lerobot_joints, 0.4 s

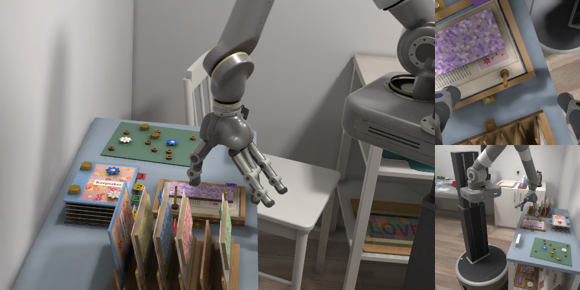R joints -19 39 35 123 -51 38 -113, 329 329 96, -4 -3 -100, -99 -15 4, 127, tips 0 -74 180, 30 124 157, 0 77 181, -30 122 159. Torso joints 831. Base. Camera -428 1441 866, 51 -73 -45, -79 -60 7
{"j1.pos": -19.1, "j2.pos": 39.4, "j3.pos": 35.5, "j4.pos": 123.4, "j5.pos": -51.3, "j6.pos": 37.7, "j7.pos": -112.5, "grip.pos": 84, "thumb_x.pos": 0.0, "thumb_y.pos": -73.8, "thumb_z.pos": 180.1, "index_x.pos": 30.3, "index_y.pos": 124.5, "index_z.pos": 157.2, "middle_x.pos": 0.0, "middle_y.pos": 76.7, "middle_z.pos": 181.0, "ring_x.pos": -30.3, "ring_y.pos": 122.1, "ring_z.pos": 159.4, "t1.pos": 831.0, "forward.pos": 0.0, "left.pos": 0.0, "turn_left.pos": 0.0}

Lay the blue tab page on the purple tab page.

{"j1.pos": -19.1, "j2.pos": 39.4, "j3.pos": 35.5, "j4.pos": 123.4, "j5.pos": -51.3, "j6.pos": 37.7, "j7.pos": -112.5, "grip.pos": 100, "thumb_x.pos": 0.0, "thumb_y.pos": -92.8, "thumb_z.pos": 176.1, "index_x.pos": 30.3, "index_y.pos": 123.9, "index_z.pos": 157.7, "middle_x.pos": 0.0, "middle_y.pos": 90.8, "middle_z.pos": 178.4, "ring_x.pos": -30.3, "ring_y.pos": 125.2, "ring_z.pos": 156.3, "t1.pos": 831.0, "forward.pos": 0.2, "left.pos": 0.0, "turn_left.pos": 0.0}
